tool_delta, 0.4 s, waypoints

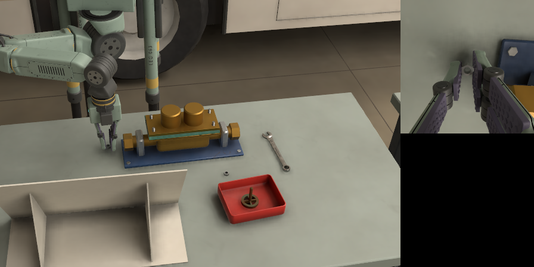R -229 1099 1246, 0 100 0, 97 0 24, 12. Base. Camera 1130, 2 65 76, 100 -3 0

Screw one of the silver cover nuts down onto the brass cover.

R499520397500501468495 B500500500
